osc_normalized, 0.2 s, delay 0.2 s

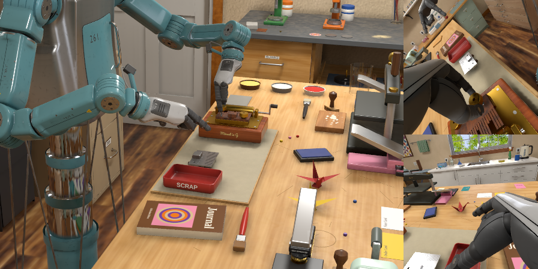R 438 -250 182, 15 74 -65, 99 -16 5, 72, tips 15 -12 123, 16 106 124, 6 44 75. L 445 138 105, 0 0 -100, 0 100 0, 11, tips 15 -29 124, 15 -64 125, 7 -44 64. Base. Camera 843 -1717 755, -22 90 -36, 97 25 2

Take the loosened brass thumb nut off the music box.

[0.000, 0.000, 0.000, 0.000, 0.000, 0.000, -0.49, 0.000, 0.000, 0.000, 0.000, 0.000, 0.000, 0.000, 0.000, 0.000, -0.101, 0.012, -0.004, 0.000, 0.000, 0.000, 1.00, 0.000, 0.000, 0.000, 0.000, 0.000, 0.000, 0.000, 0.000, 0.000, 0.000, 0.000, 0.000]
